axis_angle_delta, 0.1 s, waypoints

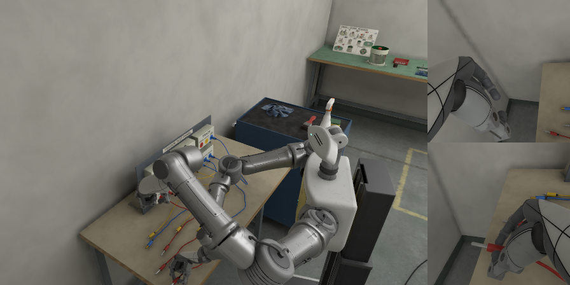R 563 332 43, 25 54 -80, 90 -43 -1, 2, tips 17 36 122, 20 61 124, 7 47 70, -11 45 61. L 602 350 462, 5 -17 -98, -96 -29 0, 10, tips 17 -32 122, 18 -70 124, 7 -47 80, -11 -43 71. Base. Camera 245 1027 1171, 20 -81 -54, -97 -24 1

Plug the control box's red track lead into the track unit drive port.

right position: 0.1 -4.1 3.2; rotation: 0.10 0.22 -0.97 6.2; gripper: 0.1; thumb: 0.0 0.6 -0.2; index: 0.1 -0.7 -0.4; middle: 0.0 0.1 -0.2; ring: 0.0 0.1 -0.1
left position: 0.1 -0.1 0.0; rotation: 0.32 -0.42 0.85 0.1; gripper: 1.1; thumb: 0.0 0.0 0.0; index: 0.0 0.0 0.0; middle: 0.0 0.0 0.0; ring: 0.0 0.0 0.1
base: 0.0 0.0 0.0
